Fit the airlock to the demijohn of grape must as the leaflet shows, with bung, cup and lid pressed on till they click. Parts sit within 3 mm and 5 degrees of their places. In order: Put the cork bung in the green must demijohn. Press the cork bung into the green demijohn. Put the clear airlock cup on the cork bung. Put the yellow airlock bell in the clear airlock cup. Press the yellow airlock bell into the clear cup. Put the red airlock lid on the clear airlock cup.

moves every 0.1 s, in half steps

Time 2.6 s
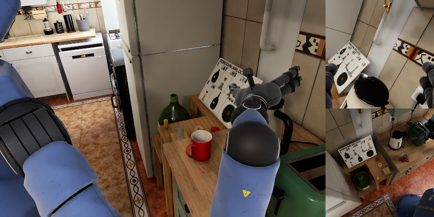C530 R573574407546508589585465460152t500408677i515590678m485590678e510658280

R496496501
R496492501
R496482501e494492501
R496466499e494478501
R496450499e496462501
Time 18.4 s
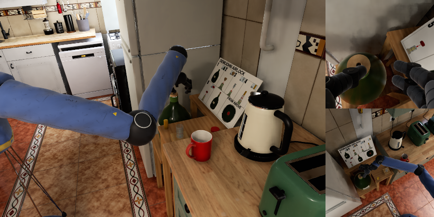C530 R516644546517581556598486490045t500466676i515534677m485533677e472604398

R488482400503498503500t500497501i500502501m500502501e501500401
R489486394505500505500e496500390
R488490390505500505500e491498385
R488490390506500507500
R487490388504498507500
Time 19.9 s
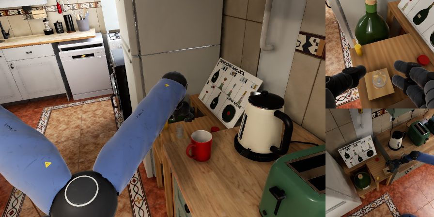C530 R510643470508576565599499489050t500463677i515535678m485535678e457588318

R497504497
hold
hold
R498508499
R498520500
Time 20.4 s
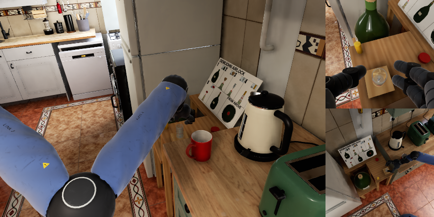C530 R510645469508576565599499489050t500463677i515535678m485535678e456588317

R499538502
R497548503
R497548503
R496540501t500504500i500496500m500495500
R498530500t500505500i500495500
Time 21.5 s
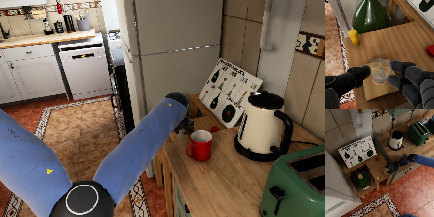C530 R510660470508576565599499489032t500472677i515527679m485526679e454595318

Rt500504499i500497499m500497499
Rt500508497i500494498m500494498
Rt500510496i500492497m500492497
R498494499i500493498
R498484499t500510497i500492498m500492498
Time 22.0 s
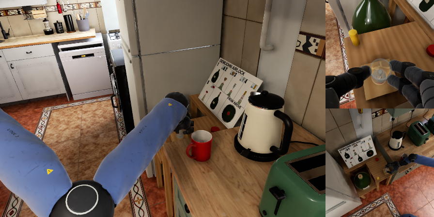C530 R510659470508576565599499489030t500473676i515526678m485525678e454594317

R498470500
R496454501
R497448503
R495452520
R494462543500500502500
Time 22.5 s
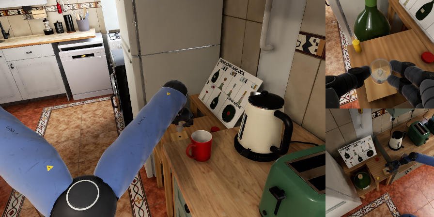C530 R509650471508576565599499489030t500473676i515526678m485526678e456592319

R492466568
R490466585
R489464597
R488464602
R488464602
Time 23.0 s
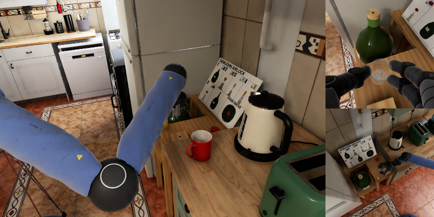C530 R507641496507576565599500489030t500473676i515526678m485525678e463601340

R488464602
R488466602e526512601
R488466602e524506599
R489466599e522502600
R489466599
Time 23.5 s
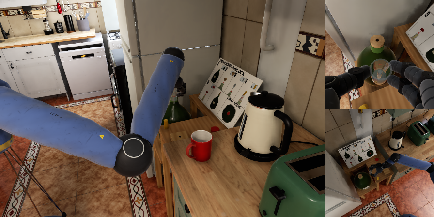C530 R505633523507576565599500489030t500473676i515526678m485525678e470604367

R489468591
R488472579
R491478558
R492484537
R496490517
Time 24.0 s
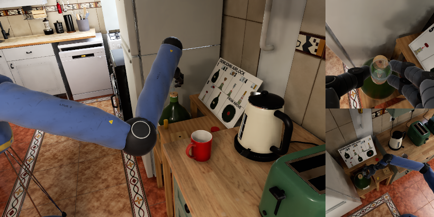C530 R504628539507576565599500489030t500473676i515526678m485525678e473603386

hold
hold
R496496501
hold
hold
R499500513
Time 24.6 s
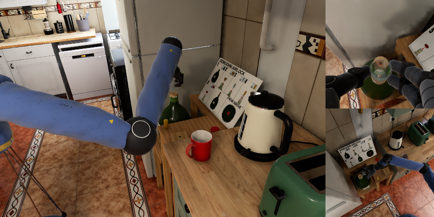C530 R503628539508576565599500489030t500473676i515526678m485525678e473603387

R503502528
R505506546498500499500
R507508556
R506510550498500499500
R504512534
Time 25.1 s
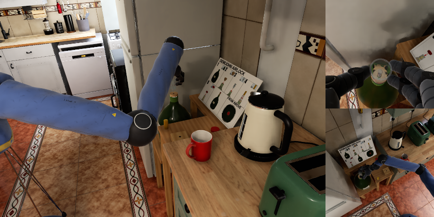C530 R505630549507576564599500489030t500473676i515526678m485525678e472603399

R500512518500502498500
R498516507
R498522500
R498526500
R498528500
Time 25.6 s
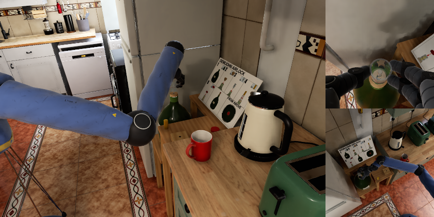C530 R506636553508577564599499488030t500473676i515526678m485525678e471605400

R496524499
R498512499
hold
hold
R498504500t500512497i500491498m500490497
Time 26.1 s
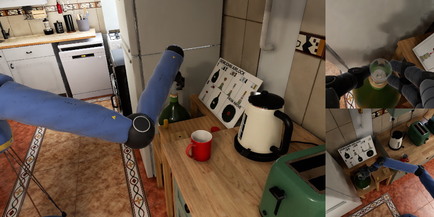C530 R506640553508577564599499488030t500473676i515526678m485525678e471607399

R498508500t500519493i500485495m500484494
R498514499t500523491i500483494m500482493
R498520499m500482494
R498524499
R498528500
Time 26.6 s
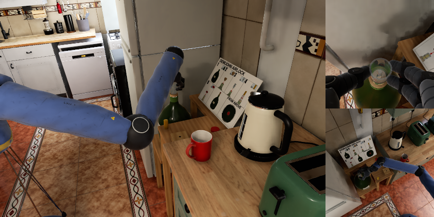C530 R506641553509576564599499488029t500473676i515525677m485524677e470608399

R498528499i500483495
hold
hold
R498512499
R498498499
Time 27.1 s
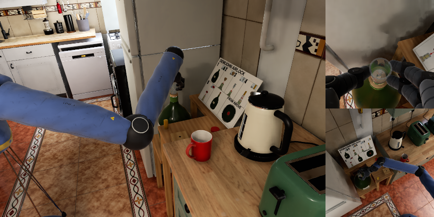C530 R506641553509576564599499488029t500473676i515525677m485524677e470608399

R498490499
R498484499e504486501
R498484499
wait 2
Rt500518494i500487496m500487496
Rt500506498i500496499m500496499
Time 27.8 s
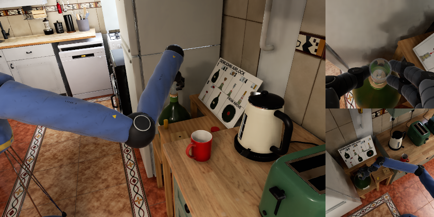C530 R506640553508577563599499488029t500473676i515524678m485524678e471606399

Rt500499500i500501500m500501500
Rt500498500i500502500m500502500
Rt500498500i500503500m500503500
Rt500497500i500504500m500504500
Rt500492500i500509500m500509500
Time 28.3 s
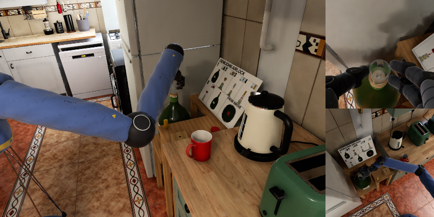C530 R506638553509577564599499488035t500469677i515527678m485527678e471606399

Rt500494500
Ri500505500
hold
R496494499
R496482499
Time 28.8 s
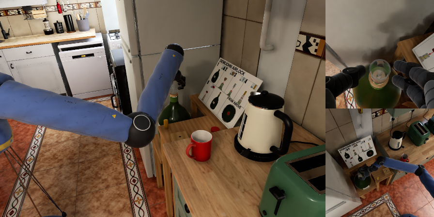C530 R506638553508577564599499488050t500463677i515535678m485535678e471606399

R496468501t500504500i500495500m500496500
R496456501t500505500i500494500m500495500
R495454497498496499500t500505500
R491470480493488496500t500505500i500495500m500495500
R489488462490478494500t500501500i500499500m500500501e518462479
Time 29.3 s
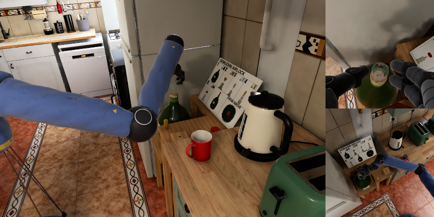C530 R505630551507578562600497492038t500469677i515529678m485530678e473601400

R486504452486472493500t500504499i500497499m500498500e521450466
R485510448486468491500t500502500i500498500m500497500e522442470
R484512452483468490500t500503499i500498499m500497499e519440477
R485512456483468490500t500503499i500497499m500497499e519440483
R488510458484468492500t500500501i500500501m500499500e517442492
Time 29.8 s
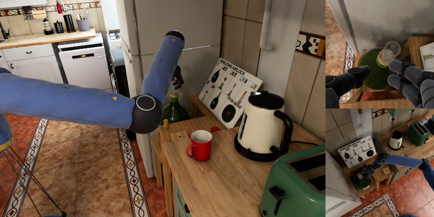C530 R502634538498586552597489522030t500473676i515525677m485526677e478586393

R488512458484466492500t500499501i500501501e515442492
R488512460484468492500t500499501e514438497
R487512462483468490500e511444503
R487510462483468490500e510446506
R487512462484468492500e508448508
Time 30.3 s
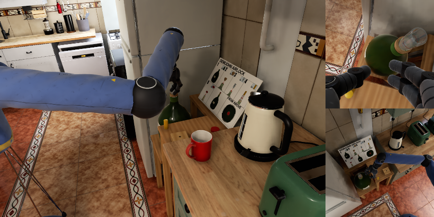C530 R499638527493592537585486551032t500472677i515526678m485526678e481571390

R487512462484468492500e508444508
R485512463483468490500e507444511
R485512463483468490500e506448515
R485512463483468490500e504452516
R485516463484468492500e501458514
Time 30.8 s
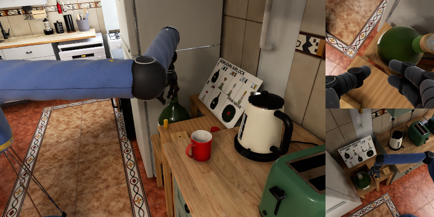C530 R496643516492597521565488575032t500472677i515527678m485526678e483557392

R485516463484468492500e502452516
R487520462483468490500e502452518
R486524460483468490500
R484522461483468490500e500458516
R484532459483470490500e498454519
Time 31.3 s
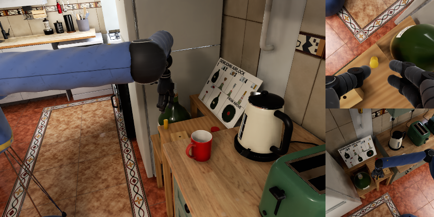C530 R493649506496600507542495591032t500472677i515527678m485526678e483546394

R489528470487476491500e497454521
R489526482490482494500e497472523
R494512493495490497500e498482517
Re500498508
R498500499
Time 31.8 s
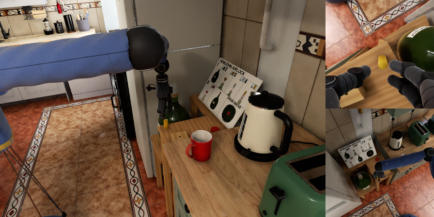C530 R492654502500600500529500596032t500472677i515527678m485526678e483538398

R498498500500500500500
hold
R499506502e498496511
R501516504e498494517
R503524503e498494517
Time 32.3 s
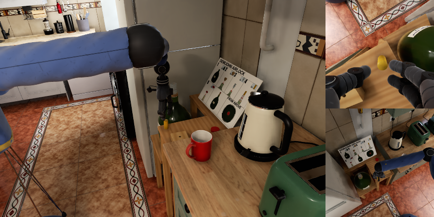C530 R493657502500600500529500596032t500472677i515527678m485526678e482537399

R501526504e499504515
R500528502e500514510
R498528500t500505500i500495500m500496500
R498524499i500494500m500495500
R496520499t500505500i500494500
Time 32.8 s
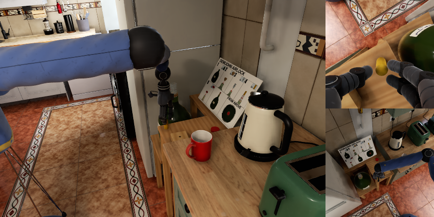C530 R493665502500600500529500596024t500476677i515522678m485523678e482539401

Rt500505500i500494500m500495500
R498502500t500505500i500494500m500495500
Rt500505500i500494500m500495500
Rt500501500i500499500m500495500
Rm500495500
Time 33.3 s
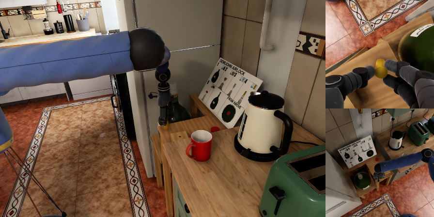C530 R493666502500600500529500596015t500480677i515518679m485517678e482540402

Rt500503499i500496499m500499500
Rt500506498i500494498m500499499
Ri500495498m500500499
Rm500499499
hold
R496494501t500504499m500498499
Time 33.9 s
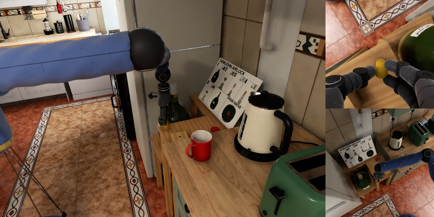C530 R493666502500600500529500596014t500481677i515517679m485517678e482540402

R499482502500502500500
R500466508500504500500
R506446523500510500500
R509430539500514500500e492456543
R514420556498518500500e486434561
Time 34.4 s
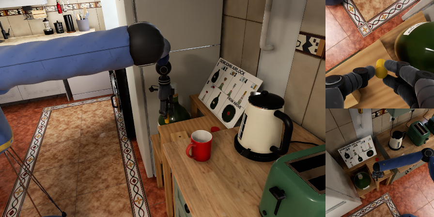C530 R495657507500600500535500594014t500481677i515517678m485517678e482535405

R518414568498522500500t500505498e482440572
R522414573500526500500e478438577
R524416572500526498500e475446576
R524416574500526498500e474458578
R522422575500526500500m500497499e467454586
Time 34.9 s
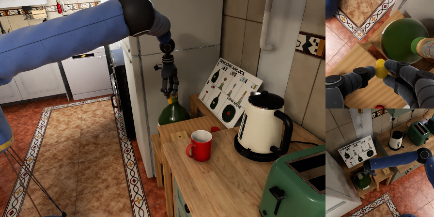C530 R501636525500600500555500584014t500481677i515517679m485517678e476519423

R523420579500524500500e462454589
R523420579500524498500e460468592
R520430573500520498500e457472593
R520442567500516498500e453474587
R514466550501512498500e467494570
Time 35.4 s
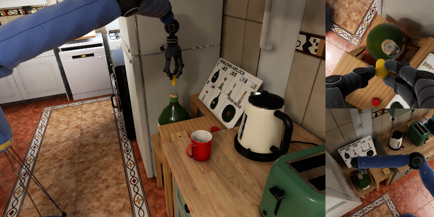C530 R508618545499600499570501571014t500481677i515517679m485517678e465508446

R508488533501508498500e483514547
R503498514e492516529
Re496510517
hold
hold
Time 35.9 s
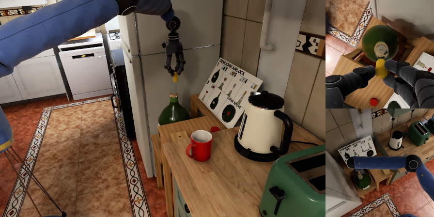C530 R509616550500600500573500569014t500481677i515517679m485517678e463508451

hold
hold
R498500499
hold
R496498499
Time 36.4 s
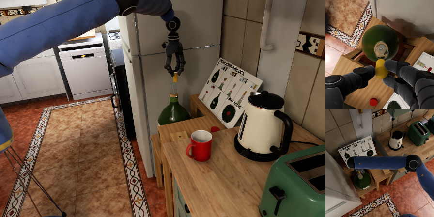C530 R509617550500600500573500569014t500481677i515517679m485517678e463508450

hold
hold
R488502509
R482510519499500502500
R480516521
R486516518
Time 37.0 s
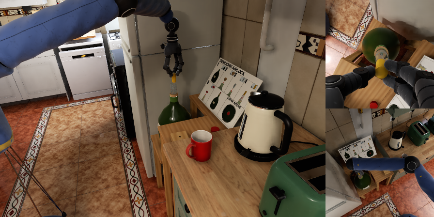C530 R507619553499600499573501569014t500481677i515517679m485517678e462510454

R490516509
R494520501
R496526499
R496532499
R496534501e500524510
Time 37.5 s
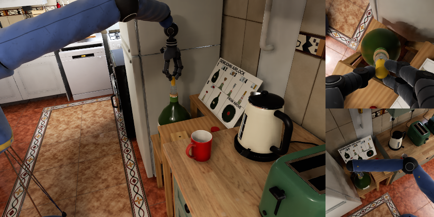C530 R506626554499600499573501569014t500481677i515517679m485517678e462515455

R496528501
R496516501
hold
hold
hold
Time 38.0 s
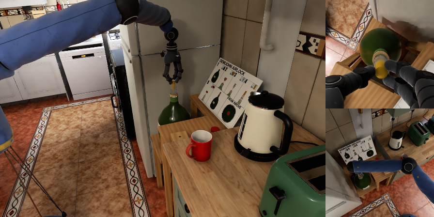C530 R506630554499600499573501569014t500481677i515517679m485517678e463516456

R496496499
Rt500504499i500496499m500498500
Rt500501500i500499500m500499500
Rt500499500i500501500m500501500
Rt500498500i500502500m500502500
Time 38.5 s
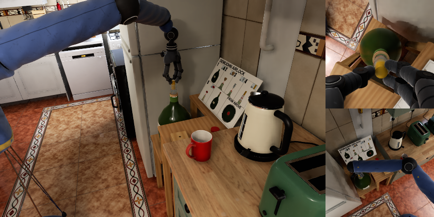C530 R506630554499600499573501569015t500480677i515518679m485517678e463516455

Rt500497500i500503500m500504500
Rt500496500i500504500m500505500
Rt500494500i500507500m500506500
Ri500505499
Rm500503500
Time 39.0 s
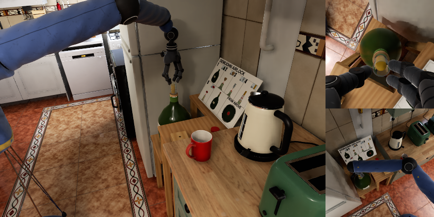C530 R506630554499600499573501569028t500474677i515525679m485524678e463516455

hold
hold
R496488499
R496480499
R496474499
R496472499
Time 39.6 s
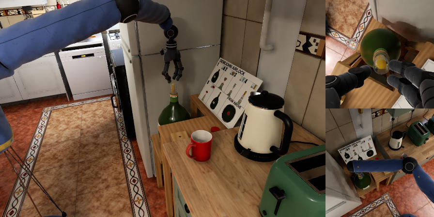C530 R506627554499600500573501569030t500473677i515526678m485525678e462515455

R498480500
R498490500
hold
hold
R491500496513504493500
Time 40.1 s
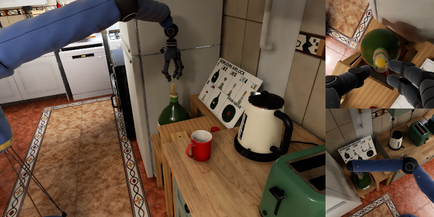C530 R506626554500600500573500569030t500473677i515526678m485525678e462514455

R485502496526508488500
R485500489533510484500
R482502494535510483500e546516384
R481506498536510485500e539524398
R482510500536508485500e534532403
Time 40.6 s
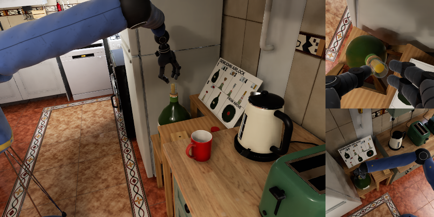C530 R502627554515595527576471558030t500473677i515526678m485525678e474515428

R484514500536508485500
R483514498536510485500
R483516498536510485500
R483520498536510485500
R485522497535510483500e516552439
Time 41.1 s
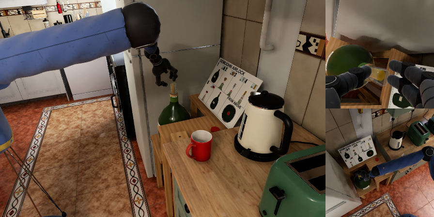C530 R500631554529582550575448541030t500473677i515526678m485525678e480526408

R485522497533508484500
R489518498522504490500
R494518499
R496512501
R498512500
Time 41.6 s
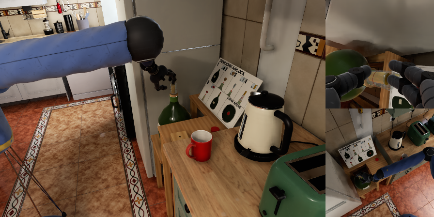C530 R498636554536571560572438530030t500473677i515526678m485525678e482533401

R504506501
R509504504500498500500
R508502500500486500500
R504498493500472500500m500497499e502502467
R505500486500462500500m500498500
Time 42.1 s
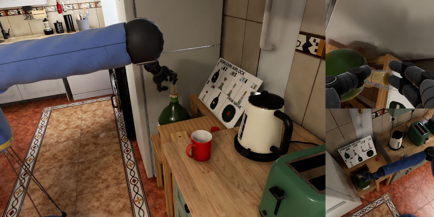C530 R500637554529571565567437539030t500473677i515526678m485526678e482534397

R505498486500460502500
R505498486500460502500
R505498488500460500500
R505498488500460500500e501504485
R505498488500464502500e500498498
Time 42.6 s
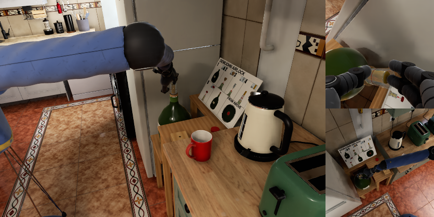C530 R501637551507571570552437558030t500473677i515526678m485525678e483535389

R499498488500476502500e500498498
R493498487500492500500m500500501e501508494
R488498495498514500500e501508496
R488500503499530502500m500498500e501508504
R490500509500538500500e501506512
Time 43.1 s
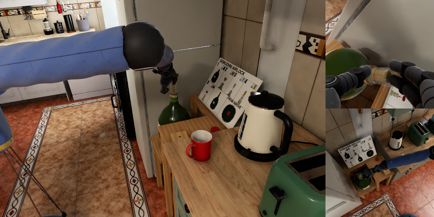C530 R500637550506571570552438558031t500473677i515526678m485528679e482534388

R490500511500538500500e501506520
R493498512500538500500m500496499e501504529
R493498512498540500500e500502541
R493500512498540500500m500495498e499500546
R494500510500538500500e499502546
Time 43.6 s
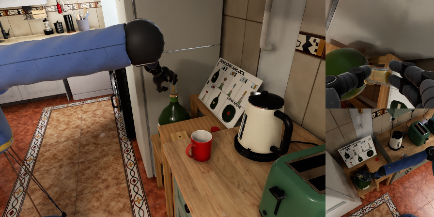C530 R500637553532571563570438534031t500473677i515526678m485527678e482534395

R494496508500524500500
R493494506m500495499
R495490505
R498486507
R497484505
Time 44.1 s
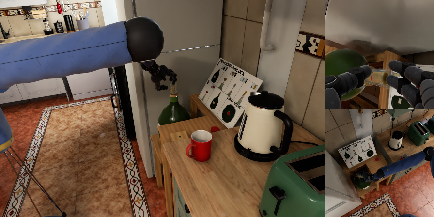C530 R499636554536571561573438529029t500473677i515526678m485523677e482533400

R497482503498500500500m500501500
R500478502487496505500m500503500
R504474501474492510500m500503501e490458546
R509470502466492514500e486448561
R509472502465492517500e483454568
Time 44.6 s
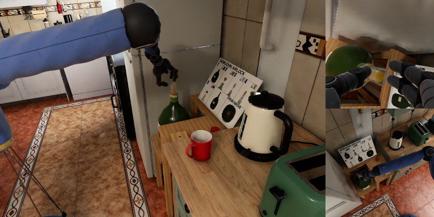C530 R501631554527583549575450543030t500473677i515526678m485525678e480525407

R511474502465492517500e481460575
R510478500464490515500e477464584
R509478502464490515500e473468593
R509482502465490517500e469476602
R509484504465492517500e463480610
